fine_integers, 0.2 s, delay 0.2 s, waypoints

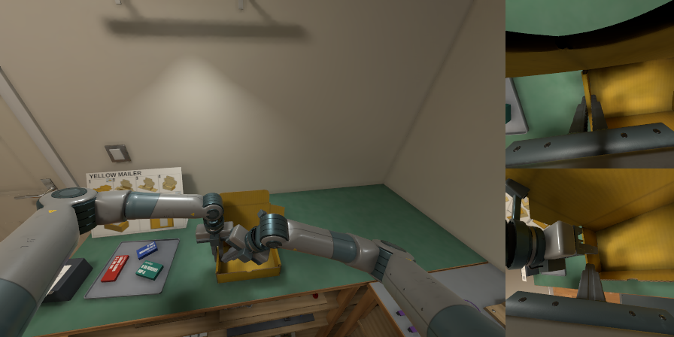R 490 83 112, 21 57 -80, -22 -77 -60, 0. L 536 123 37, -6 1 -100, 10 -99 -1, 9. Base. Camera 143 -1 685, 86 -2 -52, -2 -100 0
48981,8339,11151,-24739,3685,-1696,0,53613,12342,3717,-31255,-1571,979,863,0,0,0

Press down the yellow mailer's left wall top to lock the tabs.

48082,11382,10456,-23156,4328,-1855,0,53656,12573,2690,-31021,-1685,1087,439,4,6,-1
